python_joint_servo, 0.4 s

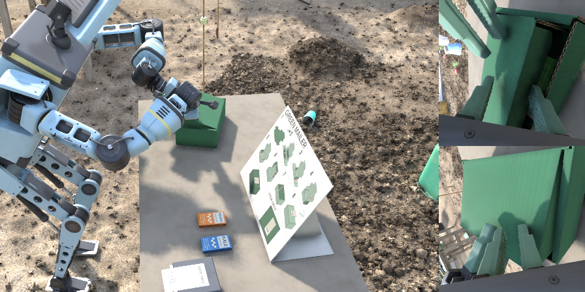R joints 103 24 -53 81 95 -80 44, 600 -35 934, 1 69 -72, 10 -72 -69, 18. L joints 125 21 -96 114 39 -85 3, 573 23 908, 77 -6 -63, -63 6 -77, 48. Torso joints 327. Base. Camera 764 -1677 1948, -3 81 -58, 100 5 1
right.servo_j([1.793, 0.416, -0.924, 1.406, 1.655, -1.402, 0.763])
right.gripper.move(0.018)
left.servo_j([2.181, 0.363, -1.681, 1.989, 0.683, -1.487, 0.051])
left.gripper.move(0.048)
torso.move(0.327)
base.move(0.000, 0.000, 0.000)

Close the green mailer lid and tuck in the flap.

right.servo_j([1.779, 0.420, -0.928, 1.418, 1.648, -1.391, 0.763])
left.servo_j([2.240, 0.386, -1.647, 2.102, 0.749, -1.568, 0.090])
torso.move(0.326)
